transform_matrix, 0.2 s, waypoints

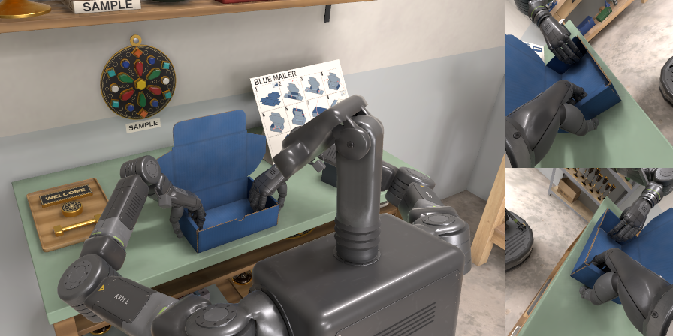R 545 -183 825, 0 -2 -100, 1 100 -2, 27, tips 15 26 124, 21 68 125, 4 68 125, -13 68 121, -27 75 109. L 578 52 825, 0 1 -100, 1 100 1, 28, tips 15 -26 125, 21 -68 126, 4 -69 125, -12 -69 121, -27 -71 109. Base. Camera -300 414 1569, 73 -46 -51, -52 -86 4
right matrix: -1.000 0.005 -0.001 0.545 0.005 1.000 -0.021 -0.183 0.001 -0.021 -1.000 0.825; gripper: 0.027; thumb: 0.015 0.026 0.124; index: 0.021 0.068 0.125; middle: 0.004 0.068 0.125; ring: -0.013 0.068 0.121; little: -0.027 0.075 0.109
left matrix: -1.000 0.007 -0.005 0.578 0.007 1.000 0.009 0.052 0.005 0.009 -1.000 0.825; gripper: 0.028; thumb: 0.015 -0.026 0.125; index: 0.021 -0.068 0.126; middle: 0.004 -0.069 0.125; ring: -0.012 -0.069 0.121; little: -0.027 -0.071 0.109
base: 0.000 0.000 0.000

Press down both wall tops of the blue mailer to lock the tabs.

right matrix: -1.000 0.005 -0.002 0.545 0.005 1.000 -0.021 -0.182 0.002 -0.021 -1.000 0.825; middle: 0.004 0.068 0.124; little: -0.028 0.071 0.109
left matrix: -1.000 0.007 -0.005 0.577 0.007 1.000 0.009 0.052 0.005 0.009 -1.000 0.825; ring: -0.013 -0.069 0.122; little: -0.028 -0.070 0.109
